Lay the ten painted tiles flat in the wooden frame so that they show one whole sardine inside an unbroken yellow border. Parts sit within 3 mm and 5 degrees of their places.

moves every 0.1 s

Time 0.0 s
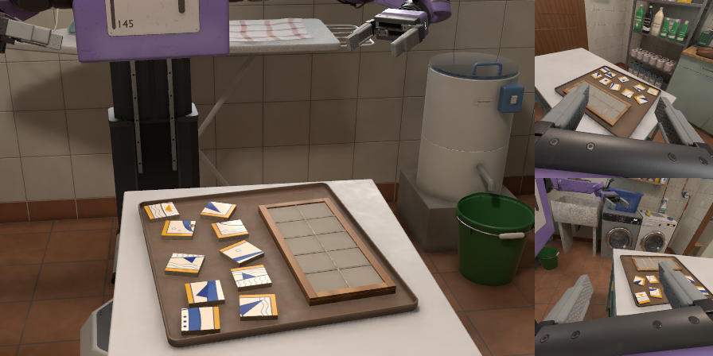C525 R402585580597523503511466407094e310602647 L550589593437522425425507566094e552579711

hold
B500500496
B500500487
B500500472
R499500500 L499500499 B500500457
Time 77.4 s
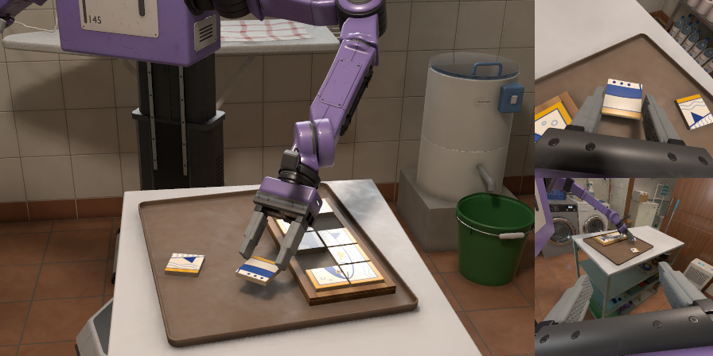C525 R355585612581523447455466417094e317602720 L502648492463562431412500547054e546574600

L505495502501482500500
L506496501500481500500
L507495501500480500500
L507495501499480500500
L507494501500479500500
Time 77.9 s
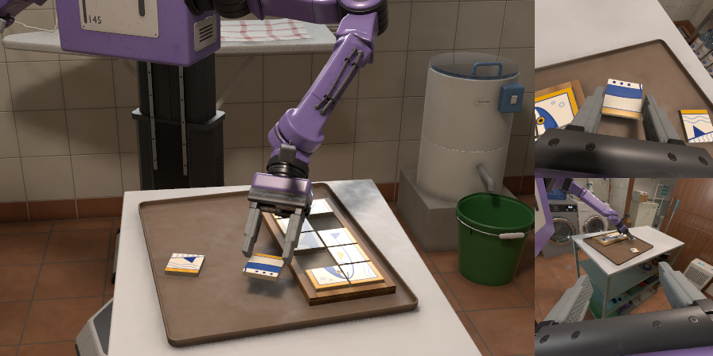C525 R355585612581523447455466417094e317602720 L504647493480563425403500526054e546573601

L511494503500470500500
L514494505501459500500
L517494507501449500500
L519494509501443500500
L520495510502440500500e474521466
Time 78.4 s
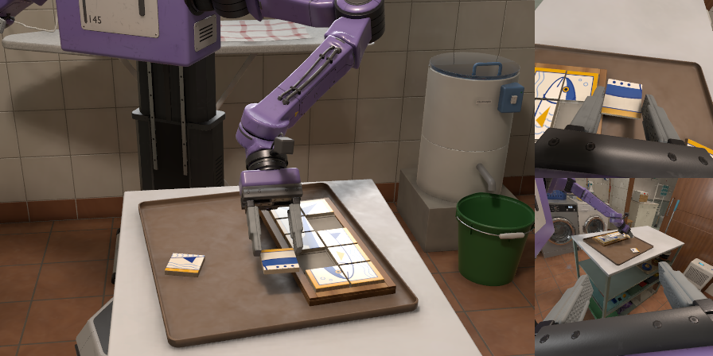C525 R355585612581523447455466417094e317602720 L509645495520564426404500474054e544576597

L520496512502439501500e468525463
L519498513502439501500e463523461
L518500515502439502500e459520461
L517502516502439502500
L516503516502439503500
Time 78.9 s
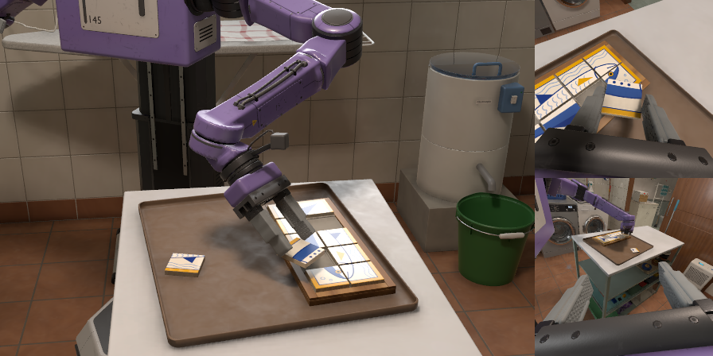C525 R355585612581523446455466417094e317602720 L517644499564566462450499414054e532583583

L515504516502440503500
L513505515501443503500
L510505513501451502500
L507504510500462502500
L504503507500475501500
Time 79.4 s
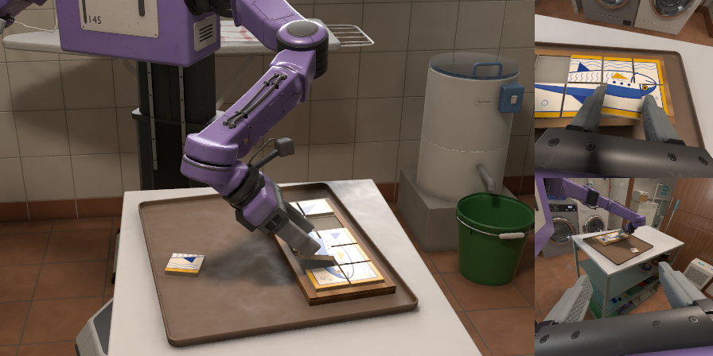C525 R355585612581523446455466417094e317602720 L522646504571569513517500402054e516586571

hold
hold
hold
hold
hold
L500503500
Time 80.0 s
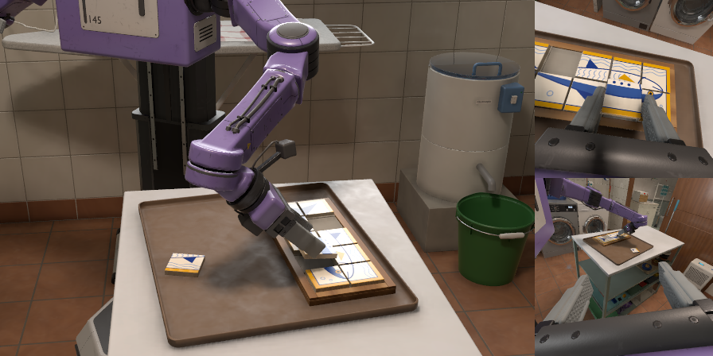C525 R355585612581523447455466417094e317602720 L522646505569569521529500404054e513586570

L500508500
L500512500
L500514500
L500512500
L500510500
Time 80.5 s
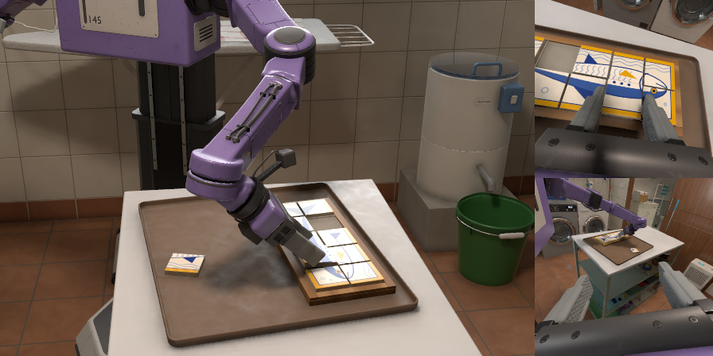C525 R355585612581523447455466417094e317602720 L522651505569569521529500404054e511588570

hold
hold
hold
hold
L501500500500499500510
L501500500500499500509
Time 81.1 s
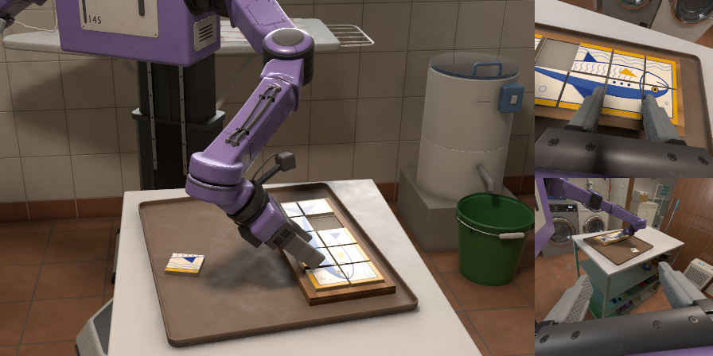C525 R355585612581523447455466417094e317602720 L522652505569569521529500404064e511589570

hold
hold
L499497500
L499491500
L497486500500504500500
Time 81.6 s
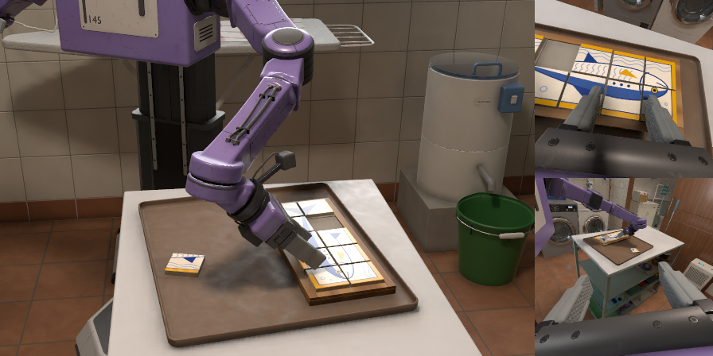C525 R355585612581523447455466417094e317602720 L522651505569569521529500404063e511589570

L492483500500510500500
L483484501500520500500
L472487501500532499500e527494512
L462490502500543498504
L455493502500551498500
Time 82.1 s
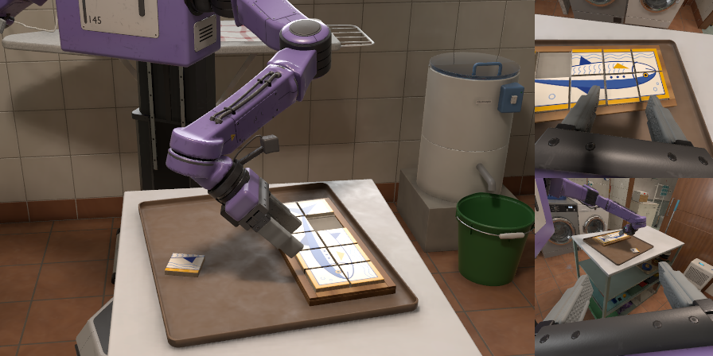C525 R355585612581523447455466417094e317602720 L514645505573568497496500400067e518585573

L451496502500555498500
L448499503500557498500
L446501503499557498500
L445503503499557498500
L445504504498558499500
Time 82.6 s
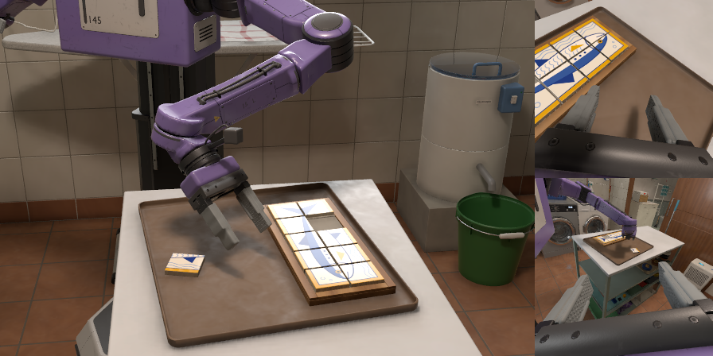C525 R355585612581523447455466417094e317602720 L495645505554566448430500428067e529584580

L445506504498558499500
L445508505498557500500
L446509506498556500500
L452510506498549500500
L462508505498540501500
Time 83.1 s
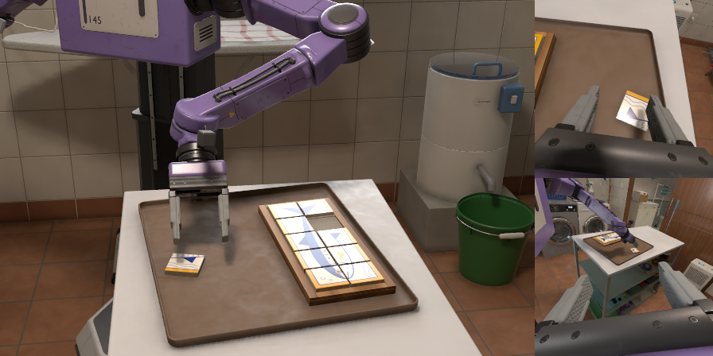C525 R355585612581523447455466417094e317602720 L475648506508564423400501491067e537582588

L474507504499528501500
L485504502
hold
hold
L499500499500501500500
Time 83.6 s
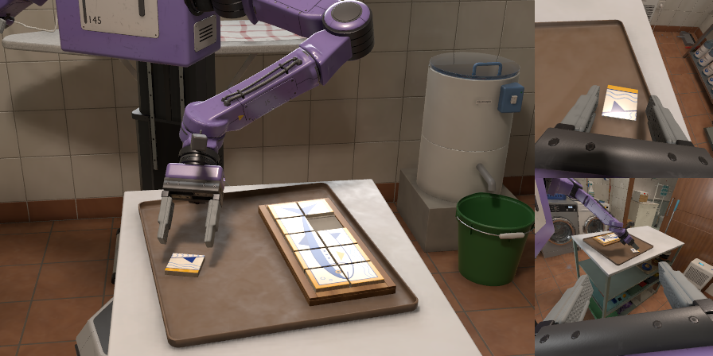C525 R355585612581523447455466417094e317602720 L470649506492564423400500510067e539581590

L500500499
hold
L500502500
L500506500e500505501
L500511500
L500515500
L500516500
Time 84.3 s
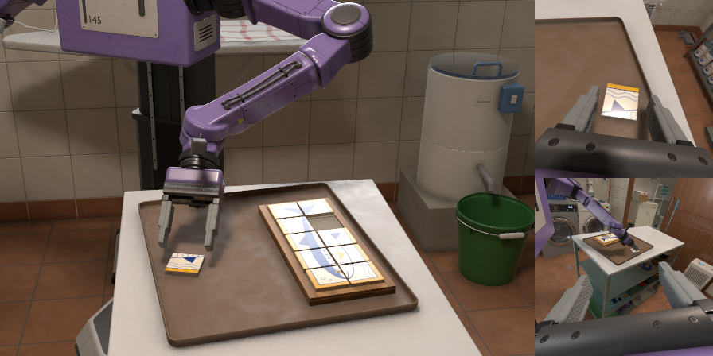C525 R355585612581523447455466417094e317602720 L470652506492564423401500510067e538582590

L501514500
L501511500
L500507500
L500504500500500500479
hold
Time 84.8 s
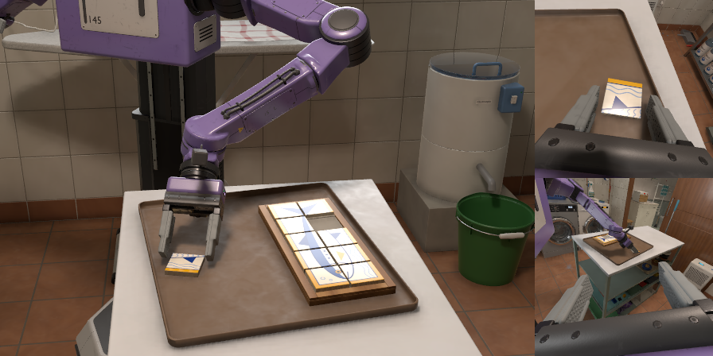C525 R355585612581523447455466417094e317602720 L470656506492563423400500510063e538584590

hold
hold
L500497500
L500490500
L504484501500497500500
L510480504500491500500
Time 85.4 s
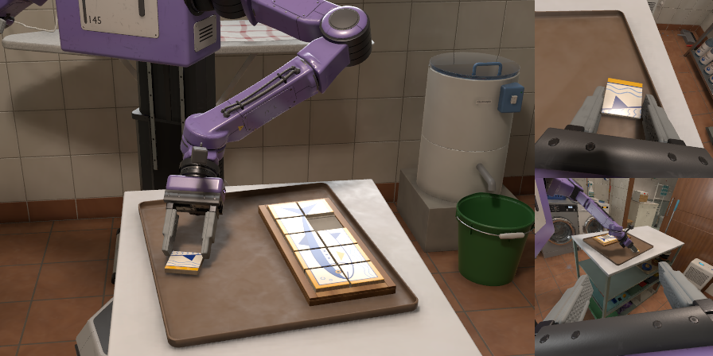C525 R355585612581523447455466417094e317602720 L470654506493564423400500510054e538583590

L521480509501480500500
L535481515502468500500
L546482520503457500500
L555485525503449500500
L559488528503444501500
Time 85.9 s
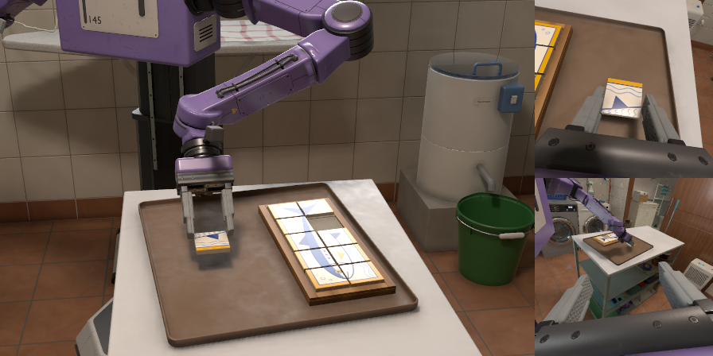C525 R355585612581523447455466417094e317602720 L483647511521565427404500472054e539581590

L561491530503442501500
L561493531503441502500e493503493
L561496531503441502500
L560498532502441502500
L560500532502441503500
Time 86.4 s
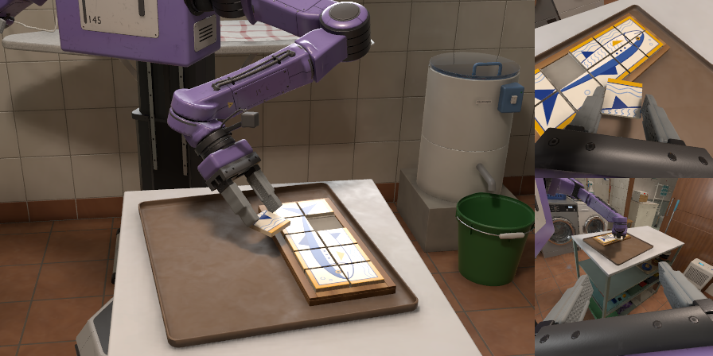C525 R355585612581523447455466417094e317602720 L505644523562569462448500414054e537581588

L558502532501442503500
L556504531501443503500
L549505528500450502500
L539505523500459502500
L526504516500472501500
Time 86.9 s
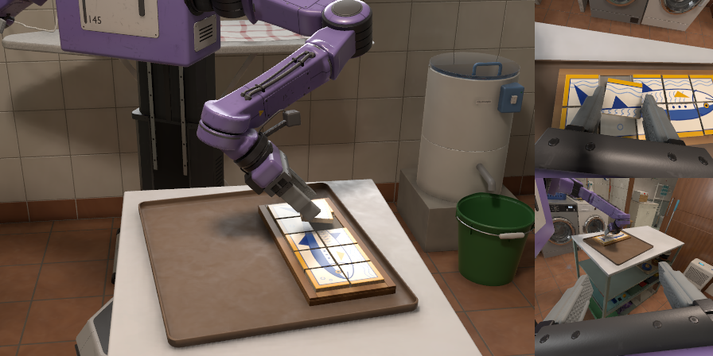C525 R355585612581523447455466417094e317602720 L524646535569572510515500401054e538579589

L515502509500484501500
hold
hold
hold
hold
L500504500
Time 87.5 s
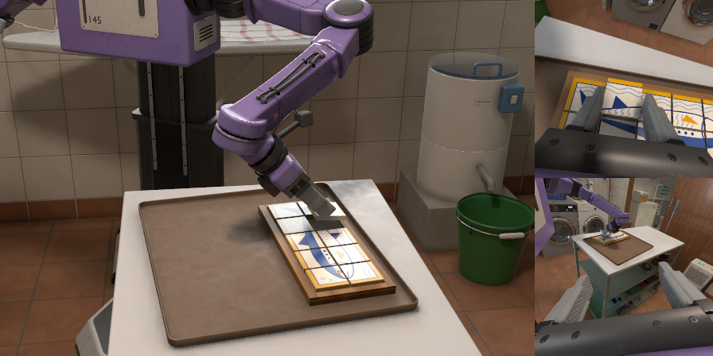C525 R355585612581523447455466417094e317602720 L528646537566572520529500404054e539579590

L500508500
L499512500
L499514500
L499512500
L500509500
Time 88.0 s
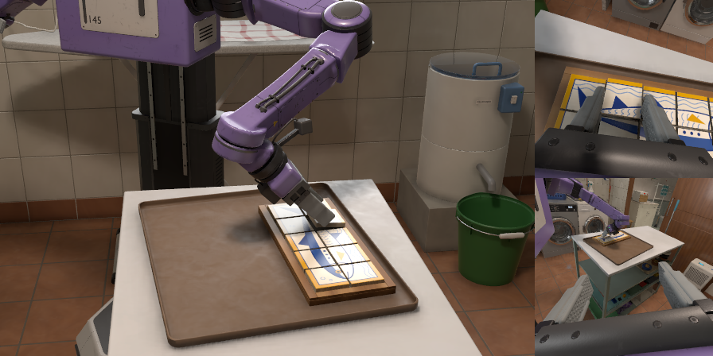C525 R355585612581523447455466417094e317602720 L528650537566572520529500404054e538580589

hold
hold
L500501500
hold
hold
L500500500500500500510
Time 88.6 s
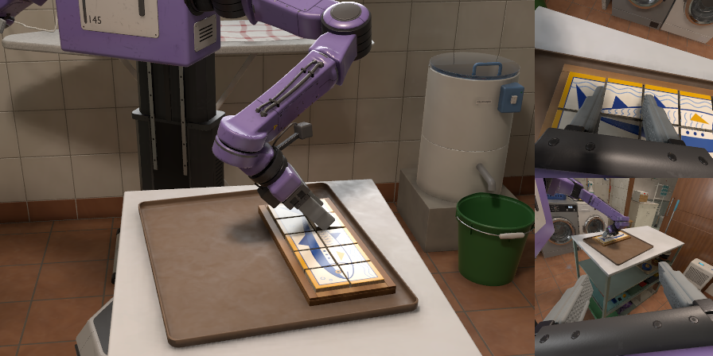C525 R355585612581523447455466417094e317602720 L528652537566572520529500404054e538581589

L500500500500500500509
hold
hold
L500496500
L500490500
L499483500500503499500
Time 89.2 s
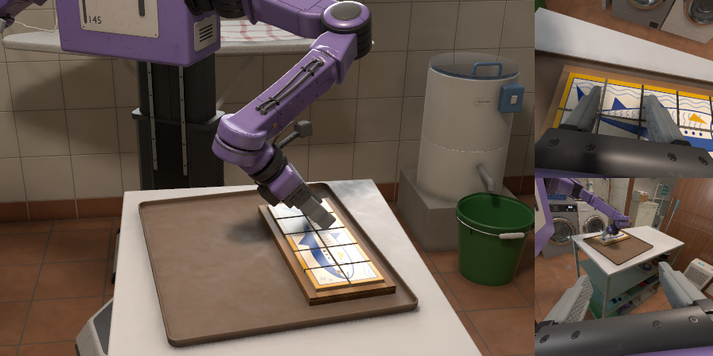C525 R355585612581523447455466417094e317602720 L528650537566572520528500404063e538581589

L498477498500509499500
L495469496500520497500
L491459492500532496500
L488451489500543494527
L485446488499550493500
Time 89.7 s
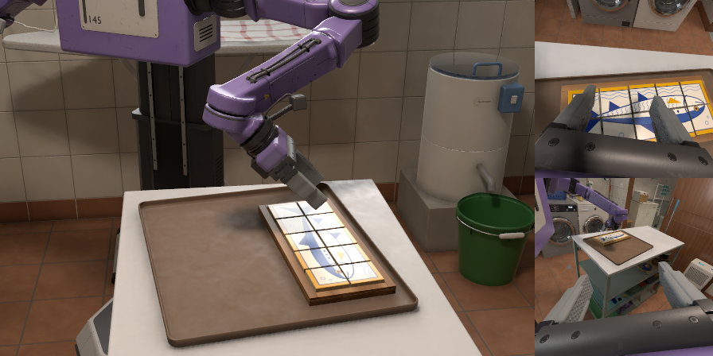C525 R355585612581523447455466417094e317602720 L526639535571570501502499400077e542576593

L484446488499553492500
L484446488497553492500
L485452489497548493500
L487462491497539495500e517482540
L490474495498527497500e511485530
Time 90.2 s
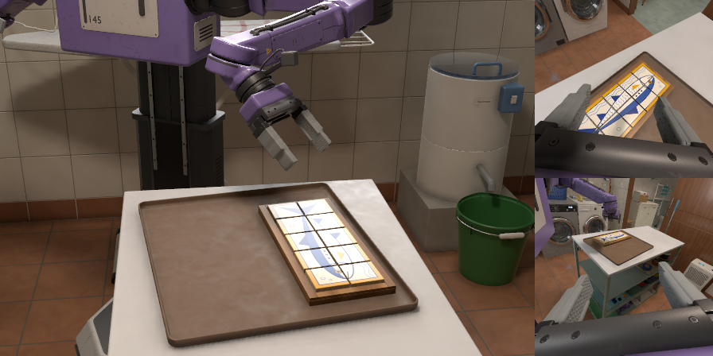C525 R355585612582523447455466417094e317602720 L521620531563563455441500419090e549569608

L494485497
hold
hold
hold
hold
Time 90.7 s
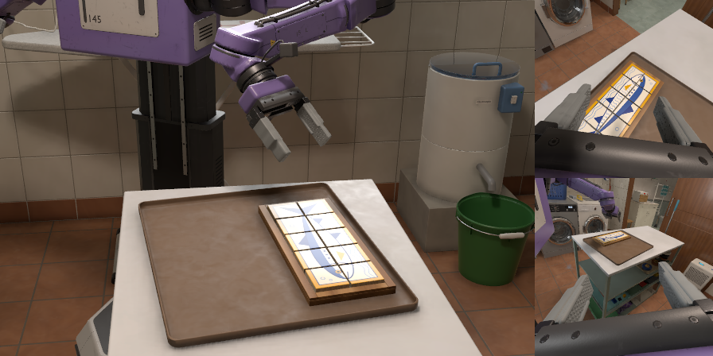C525 R355585612581523447455466417094e318602720 L519616530557562446431500427090e551566613

L500500500
hold
hold
hold
hold
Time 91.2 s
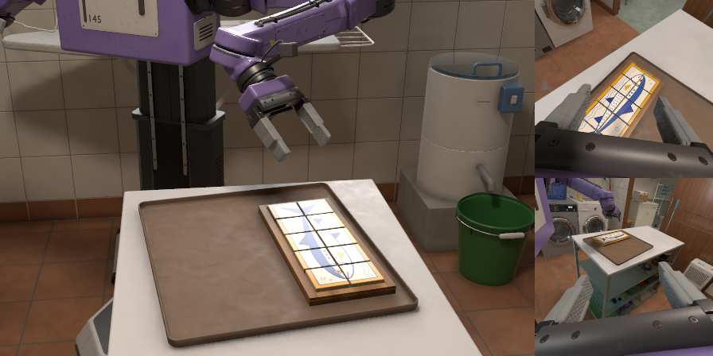C525 R355585612581523447455466417094e318602720 L519616530557562446431500427090e551566613

done
